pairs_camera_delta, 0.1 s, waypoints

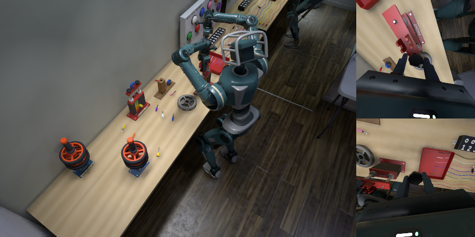R 215 -600 1899, 0 59 80, 17 -79 59, 33. L 186 -382 1804, 1 58 82, 30 78 -55, 42. Base. Camera 1521, -1 -59 -81

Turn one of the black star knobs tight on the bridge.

R: position x=+0 y=+1 z=+0 rotation rx=-0.2 ry=+0.3 rz=+0.5 grip=-32 | L: position x=-1 y=+0 z=+0 rotation rx=+0.0 ry=+0.1 rz=-0.1 grip=+1 | base forward=+0 left=+1 turn_left=+0.0
